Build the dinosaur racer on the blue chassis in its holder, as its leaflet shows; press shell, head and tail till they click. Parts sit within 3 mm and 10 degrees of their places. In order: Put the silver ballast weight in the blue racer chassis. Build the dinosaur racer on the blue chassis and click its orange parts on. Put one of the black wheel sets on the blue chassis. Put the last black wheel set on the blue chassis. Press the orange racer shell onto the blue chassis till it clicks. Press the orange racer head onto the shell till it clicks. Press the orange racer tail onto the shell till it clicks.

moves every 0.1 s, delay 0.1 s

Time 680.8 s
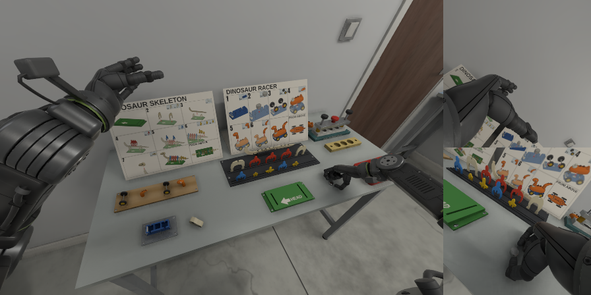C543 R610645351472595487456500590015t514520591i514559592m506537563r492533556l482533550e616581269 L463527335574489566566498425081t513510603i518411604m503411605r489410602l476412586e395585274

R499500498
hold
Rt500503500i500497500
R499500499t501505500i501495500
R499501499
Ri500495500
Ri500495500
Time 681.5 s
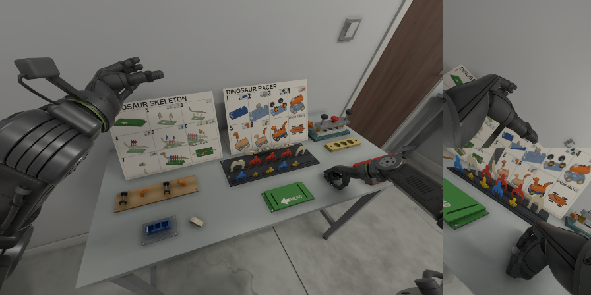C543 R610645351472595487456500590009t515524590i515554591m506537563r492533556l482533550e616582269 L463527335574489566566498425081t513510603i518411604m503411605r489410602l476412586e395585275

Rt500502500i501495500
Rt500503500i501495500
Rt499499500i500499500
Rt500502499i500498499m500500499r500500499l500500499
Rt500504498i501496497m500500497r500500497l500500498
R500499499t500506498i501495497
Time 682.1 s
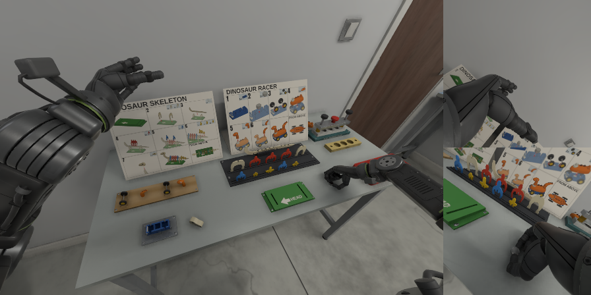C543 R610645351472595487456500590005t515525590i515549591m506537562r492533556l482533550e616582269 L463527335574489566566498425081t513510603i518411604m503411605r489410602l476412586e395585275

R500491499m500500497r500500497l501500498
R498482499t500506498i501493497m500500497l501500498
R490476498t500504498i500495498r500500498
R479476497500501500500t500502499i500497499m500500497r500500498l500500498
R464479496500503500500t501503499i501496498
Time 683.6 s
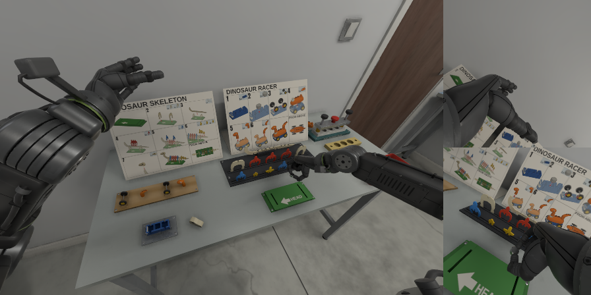C543 R562627349471595490468500595005t515526590i515549592m506538553r491535547l482535543e619572267 L463527335574489566566498425081t513510603i518411604m503411605r489410602l476412586e395585275

R436483495501504500500
R437484495501504501500
R437484495500505501500
R437484495500505501500
R437484495500505500500e458526536
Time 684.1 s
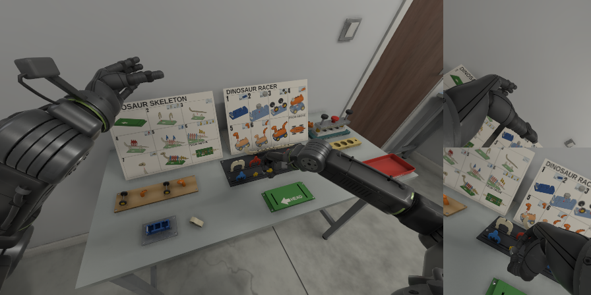C543 R535620347470595492474500597005t514526590i515549592m506538553r491535547l482535543e610587277 L463527335574489566566498425081t513510603i518411604m503411605r489410602l476412586e395585275

R439484495501504500500e460512539
R443485495501504500500e464499540
R452487496500503500500e471491535
R464490496500503500500e477490527
R479493497e486492516
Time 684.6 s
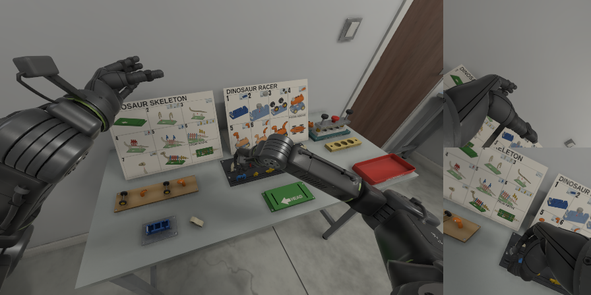C543 R510614346470595494481500598005t514526590i515549592m506538553r491535547l482535543e594592293 L463527335574489566566498425081t513510603i518411604m503411605r489410602l476412586e395584275

hold
Rt501506498i501494497r500501500
Rt502504499i501496498
Rt501503499m500499501r500500501l500499501
Rm500499502r500499502
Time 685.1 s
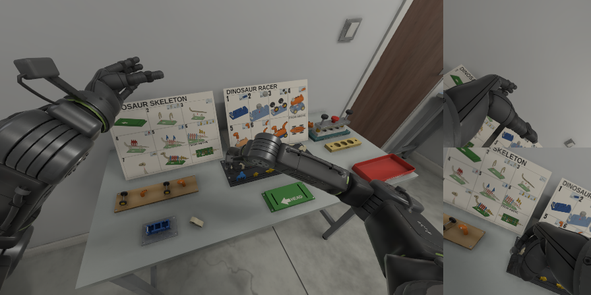C543 R505612346470595495482500598005t515526590i515549592m506538553r491536547l482535543e591590297 L463527335574489566566498425081t513510603i518411604m503411605r489410602l476412586e395585275

Ri500497498l501499502
Rm500500502 B498503501
B494511504
B487523507
R496498497 B480536511
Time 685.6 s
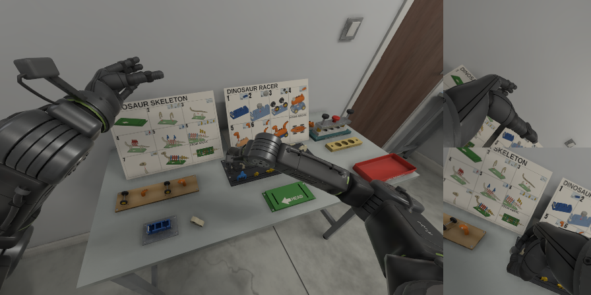C543 R504613345469595494482500598005t515526591i515549592m506537556r491535549l482534545e589590296 L463527335574490566566498425081t513510603i518411604m503411605r489410602l476412586e394584274

B474546515
R496498497 B470553518
B467556519
B467556518
B469554517
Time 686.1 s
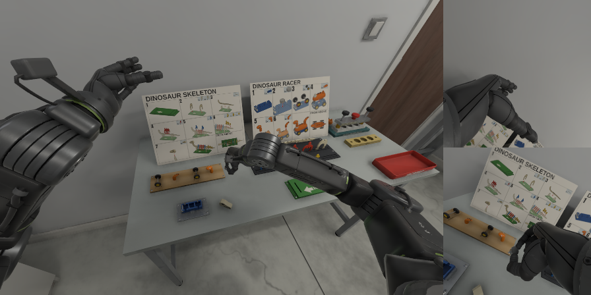C543 R505612346470595495482500598005t515526590i515549592m506537556r491535549l482534545e591590297 L463527335574489566566498425081t513510603i518411604m503411605r489410602l476412586e395584274

B473548516
B477540514
B484529510
B491516505
hold
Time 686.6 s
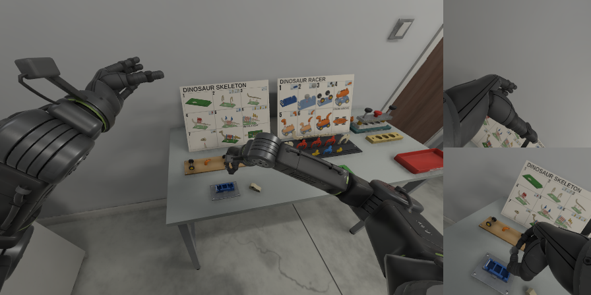C543 R505612346470595495482500598005t515526590i515549592m506537556r491535549l482534545e592590298 L463527335574489566566498425081t513510603i518411604m503411605r489410602l476412586e397585276

hold
hold
hold
hold
hold
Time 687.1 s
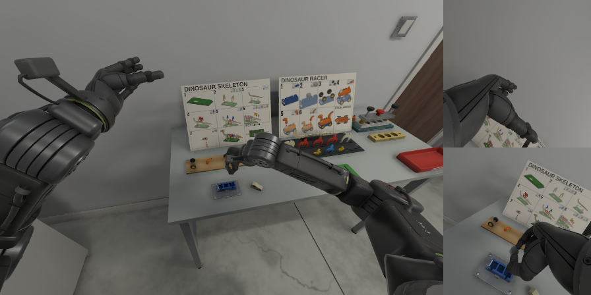C543 R504613346470595494482500598005t515526590i515549592m506537556r491535549l482534545e590590297 L463527335574490566566498425081t513510603i518411604m503411605r489410602l476412586e395585274

hold
hold
hold
hold
hold
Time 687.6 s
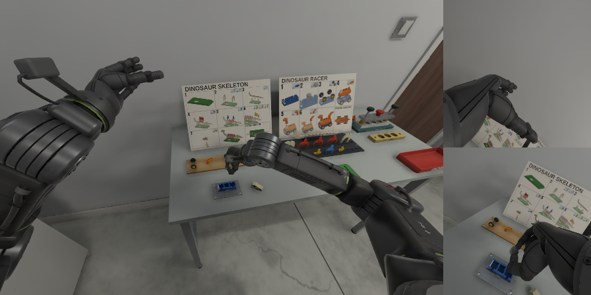C543 R505613346470595495482500598005t515526590i515549592m506537556r491535549l482534545e590590297 L463527335574489566566498425081t513510603i518411604m503411605r489410602l476412586e395585274

R500510500e501499500
R499522502e502499499
R499536504e501504497
R499543505e498511494
R499542504t501505498i501496498e496514493
R499535503i501495498m500500499l500500499
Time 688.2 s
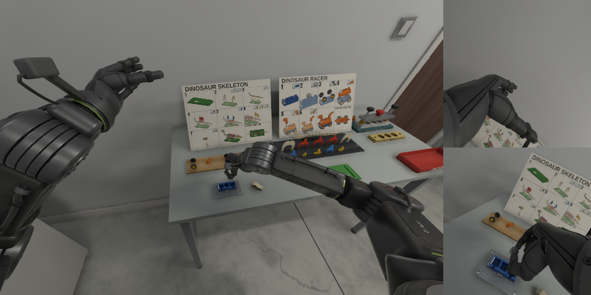C543 R504623347470595494482500598005t515526590i515549592m506537556r491535549l482534545e591591296 L463527335574489566566498425081t513510603i518411604m503411605r489410602l476412586e395584275

R499521501t501506498m500500498r500501499
Rt500505498r500501498
Rt500503499i501497499r500500499
Rm500500501
Rr500499501l500500501
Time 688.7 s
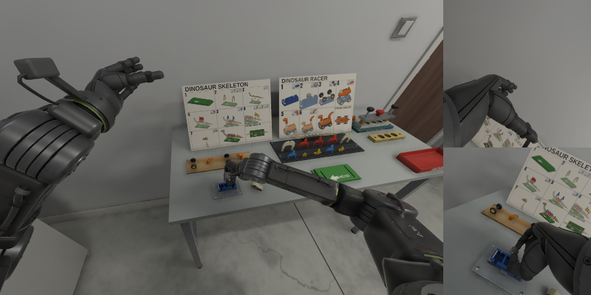C543 R504632348470595494482500598004t516526591i515549592m506537554r491536548l482534544e590595294 L463527335574489566566498425081t513510603i518411604m503411605r489410602l476412586e395585274

Ri500496498m500500502
hold
hold
hold
R502503495
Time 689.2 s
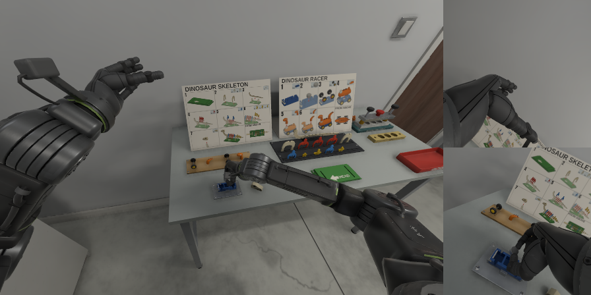C543 R504632348470595495482500598005t515526591i515549592m506537556r491535549l482534545e590595294 L463527335574489566566498425081t513510603i518411604m503411605r489410602l476412586e395585274

R503506491
R503509491
R502510494
R501510497
R501510499
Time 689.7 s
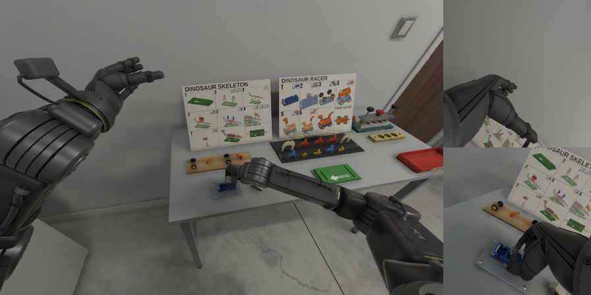C543 R505635346470595495482500598005t515526591i515549592m506537556r491535549l482534545e591596293 L463527335574489566566498425081t513510603i518411604m503411605r489410602l476412586e395585275

R500506499
hold
hold
R500501499i500498499r500500501
Rt500501500i500499500r500500501
Rt500499500i500501500r500500499
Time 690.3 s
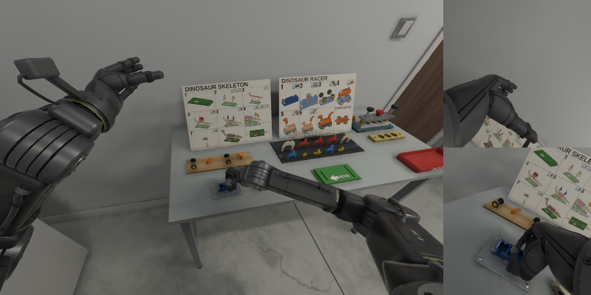C543 R505637346470595495482500598005t515526591i515549592m506537556r491535549l482534545e591596292 L463527335574489566566498425081t513510603i518411604m503411605r489410602l476412586e395585275

Rt500498500r500500499
Rt500497500i500502500
R500499499t500497500i500503500
R501491500t499494500i499509500m500500501r500500501l500500501
R500482502t498494500i498510500m500499503r500500503
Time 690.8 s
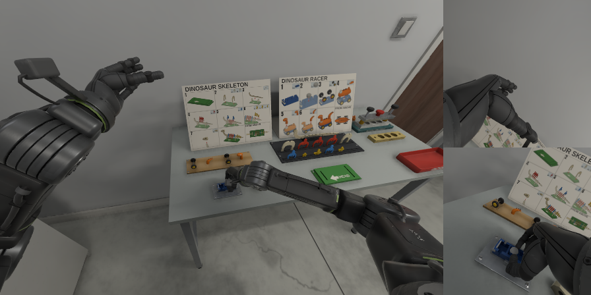C543 R505638346470595495482500598008t516523590i515550591m506537556r492535549l482534545e591597292 L463527335574489566566498425081t513510603i518411604m503411605r489410602l476412586e395585275

R491477512500500501500t499497500i499506500m500499504r500500503l500500501
R480479522499500503500t500501500i500501500m500500504r500500503l500500501
R469482533499500504500t500503500m500500503l500500501
R463485538499500505500r500500502l500500501e461497526
R459486541500500505500l500500501e456495527
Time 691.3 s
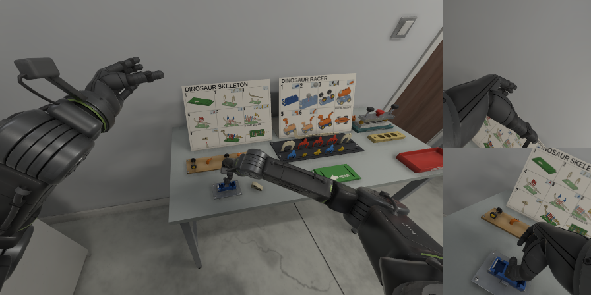C543 R500630353467594494482501598015t514520590i514558591m506536561r492535553l481534547e585595297 L463527335574489566566498425081t513510603i518411604m503411605r489410602l476412586e395585275

R459488541500500506500r500500502l500500501
R460493541500500505500l500500501
R463501539500501505500m500500501r500499501l501499502
R469507533500501504500l501499502
R476510524501501503500
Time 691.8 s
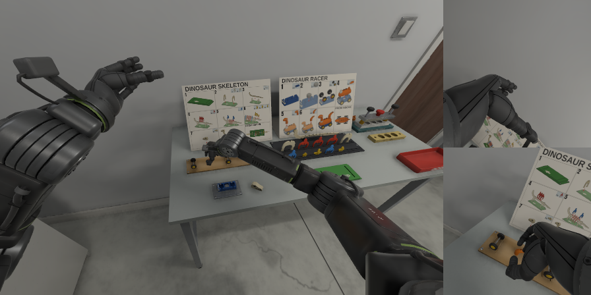C543 R482626371461592492482501598013t514521590i514558591m506536562r492534555l481534548e566593307 L463527335574489566566498425081t513510603i518411604m503411605r489410602l476412586e395584275

R486506514
R494503506
hold
hold
R501500499
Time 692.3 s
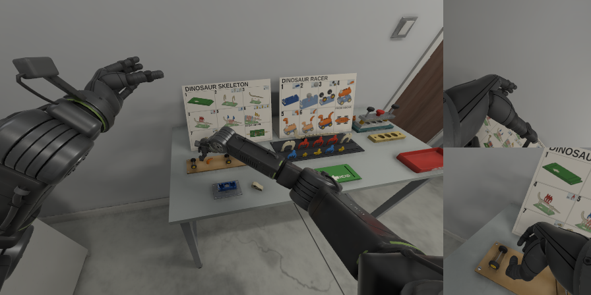C543 R476629377458591492482500598013t514521590i514558591m506536563r492534555l482533550e557592309 L463527335574489566566498425081t513510603i518411604m503411605r489410602l476412586e395584274

hold
hold
R501499499
R502499499
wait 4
Rt500498504i500503505m499500504
Rt500489511i500513512m499504519
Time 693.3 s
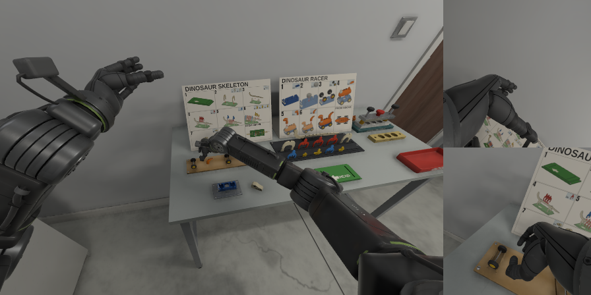C543 R476629377458591493483500598013t514521590i514558591m506536563r492534555l482533550e558593309 L463527335574489566566498425081t513510603i518411604m503411605r489410602l476412586e395584274

Rt501479513i501524512m499524536
Rt501475509i505524507m499544536
Rt499480503i505514502m500547522
Ri504505499m502529505
Rt498495499i502503499m501514500
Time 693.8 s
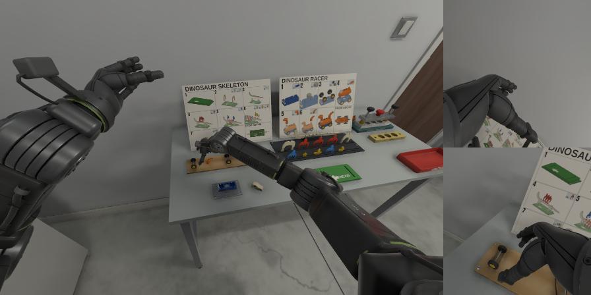C543 R476629377458591493483500598074t515495604i518587605m504576606r492534555l482533550e558593309 L463527335574489566566498425081t513510603i518411604m503411605r489410602l476412586e395584274

hold
hold
R493505497t499502501i500494501m500497500
R487511496t500508501i500488501m500491499
R484516495t500512501i500486501m500489500
